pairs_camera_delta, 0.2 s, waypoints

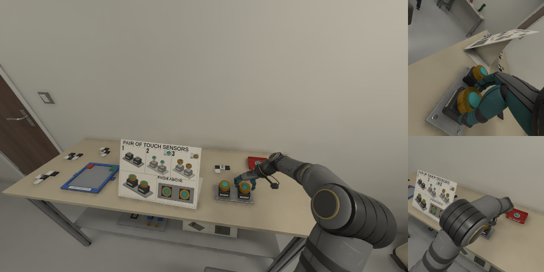R 204 255 681, 0 83 56, -97 -14 20, 63, tips 13 1 105, 18 77 105, 3 77 105. Base. Camera 661, 0 -84 -55

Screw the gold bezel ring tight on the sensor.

position x=+2 y=+1 z=+1 rotation rx=-0.5 ry=-27.2 rz=-17.8 grip=+1 thumb thumb_x=+0 thumb_y=-1 thumb_z=+0 index index_x=+0 index_y=+1 index_z=+0 middle middle_x=+0 middle_y=+1 middle_z=+0
